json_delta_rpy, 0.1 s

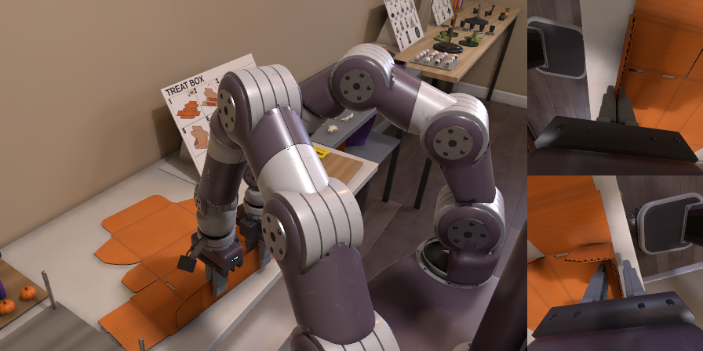R 418 -65 842, 0 0 -100, -100 1 0, 30. L 413 65 847, 2 0 -100, 100 1 2, 7. Base. Camera -73 502 1526, 55 -64 -53, -74 -67 4

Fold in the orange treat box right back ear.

{"right": {"position": {"x": 0.3, "y": 0.5, "z": 0.2}, "grip": 0.00}, "left": {"position": {"x": -0.3, "y": -0.3, "z": -0.7}, "rotation": {"roll": 0.0, "pitch": -0.2, "yaw": -0.1}, "grip": 0.32}}
